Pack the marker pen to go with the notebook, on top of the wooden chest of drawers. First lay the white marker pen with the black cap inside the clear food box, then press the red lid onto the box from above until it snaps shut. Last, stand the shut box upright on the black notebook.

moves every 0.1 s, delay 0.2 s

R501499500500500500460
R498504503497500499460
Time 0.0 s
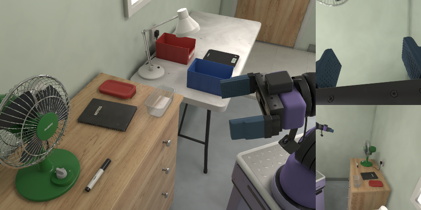C541 R529583342403524504496501400094e658547402

R493512508493501497462
R486522515487502493500
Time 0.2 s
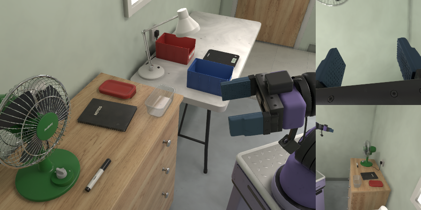C541 R529583342403524504497500400069e658547402

R480532521482503490500
R475540527477505488500
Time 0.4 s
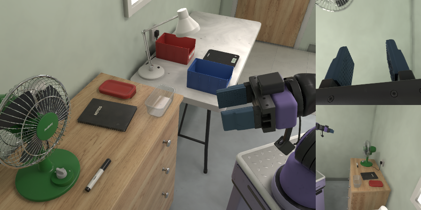C541 R527587344404527503495494400042e658547402

R472544530475507487500
R470547531474509485500
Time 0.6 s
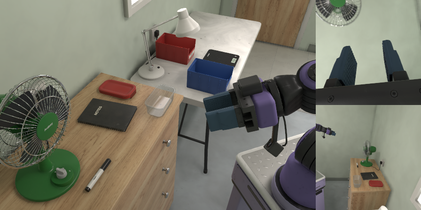C541 R522595349406535501492479403042e655546401

R470548532474510485500
R470547532475511485500
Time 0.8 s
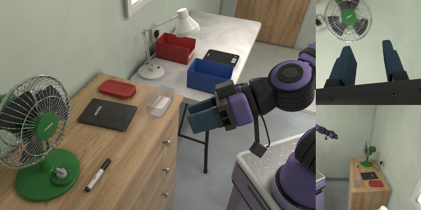C541 R516605356410544498483462409042e650544398

R471547531476511484500
R475541526479510486500e451493489
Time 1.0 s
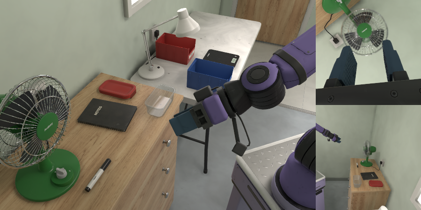C541 R509615363415553495471447420042e642541394

R483529519486508490500e463497496
R488520514490507493500e472498495
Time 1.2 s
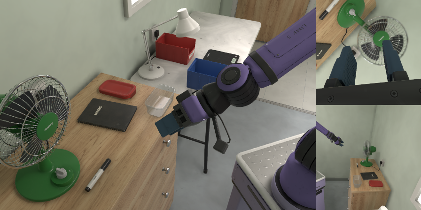C541 R503625370422562492458438433042e631538390

R490519513491506493500e474498488
R489519513491506493500
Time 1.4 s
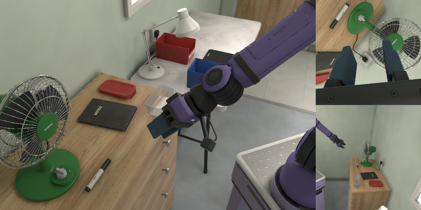C541 R499631373425566490451435442042e622537390

R486522515490507492500
R483527519488509490500
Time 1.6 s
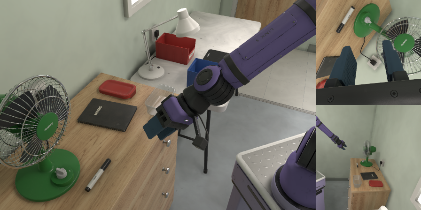C541 R497635376429569488445434449042e617537388

R480532522486511488500e439510444
R480534523486512487500
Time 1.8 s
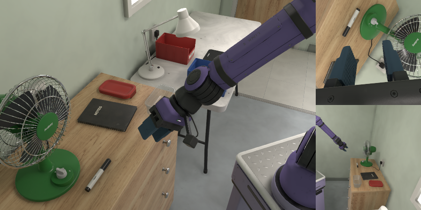C541 R493641380432572486438434458042e609537379

R479536524486513486500
R477537524486514485500
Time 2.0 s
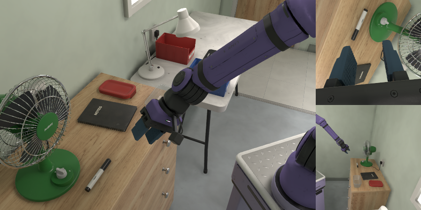C541 R489648385438577484429436471042e596539367

R476539527485516484500
R473543530485518482500
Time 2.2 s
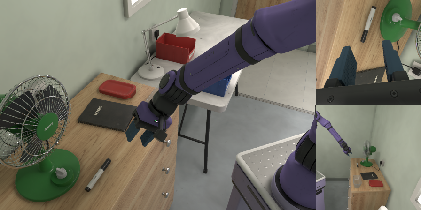C541 R484656390445581481420442486042e580544358

R472544531485518481500
R474543530486518481500
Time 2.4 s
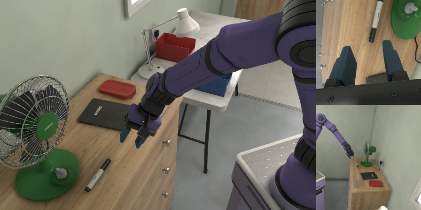C541 R478665396453585478412452503042e564551354

R477538527489517482500
R480533522492515484500
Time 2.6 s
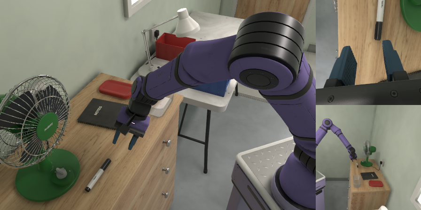C541 R472675403462589474408467520042e547562354

R486522515495511490500
R491514510496507494500
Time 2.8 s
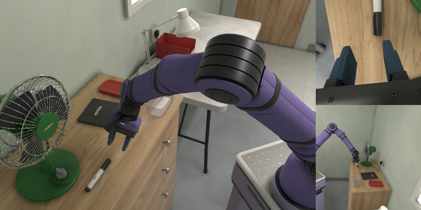C541 R467684409471591470408482534042e534573357

R497505505498503497500
R500500501
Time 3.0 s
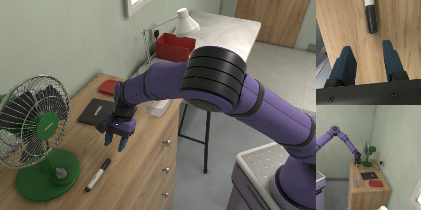C541 R464688412475592469409489541042e527580359

hold
hold
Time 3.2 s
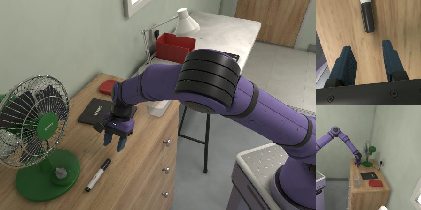C541 R463689413477592468410492543042e525582361

hold
hold
R502498500
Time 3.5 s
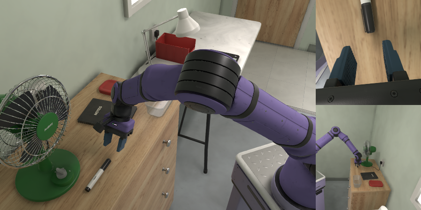C541 R463689413476592469410491542042e525582360

R502497499
hold
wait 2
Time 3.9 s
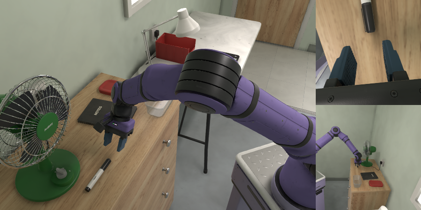C541 R463689413476592469410491542042e526582360

R496501491e498504492
R490504480
R484508468
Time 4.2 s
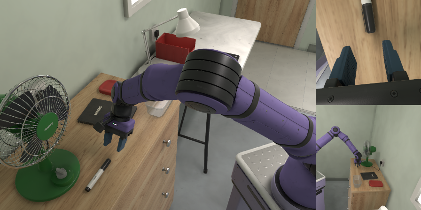C541 R463689413476592469410491542042e526582360

R481511463
R481515465
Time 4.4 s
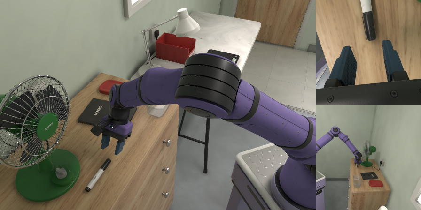C541 R461690409476592468410491542042e525583357

R484518470
R489518480
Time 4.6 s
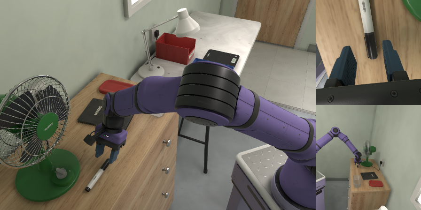C541 R456692401476592469410491542042e524585353

R495515489
R498509496
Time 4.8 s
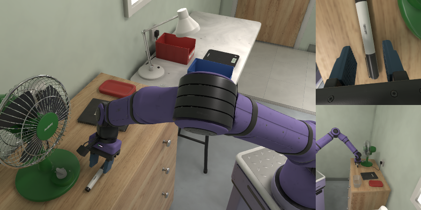C541 R452697394476592469410491542042e523588350

hold
hold
